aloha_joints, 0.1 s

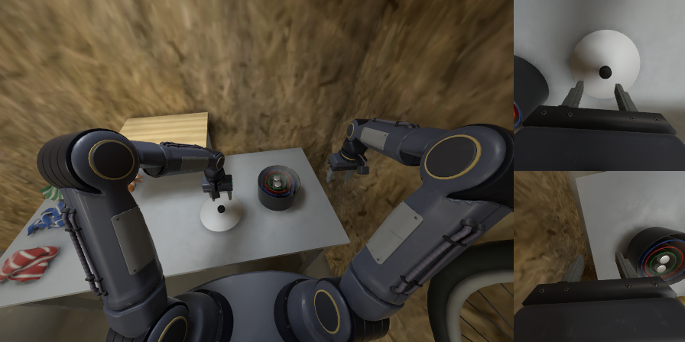R joints -2 19 -20 93 -14 64 -11, 449 -360 212, 0 -1 -100, 0 100 -1, 59. L joints -19 38 -5 100 -22 49 31, 464 106 118, 0 0 -100, 0 100 0, 58. Torso joints 521. Base. Head -5 48. Camera 51 -8 733, 66 -6 -74, -9 -100 0
[-0.332, 0.670, -0.080, 1.744, -0.379, 0.858, 0.533, 0.53, -0.043, 0.336, -0.355, 1.623, -0.252, 1.110, -0.187, 0.54, 0.521, 0.000, 0.000, 0.000, -0.088, 0.839]

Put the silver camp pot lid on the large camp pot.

[-0.290, 0.712, -0.103, 1.791, -0.403, 0.755, 0.519, 0.53, -0.044, 0.336, -0.355, 1.623, -0.252, 1.109, -0.187, 0.54, 0.521, 0.000, 0.000, 0.000, -0.088, 0.839]
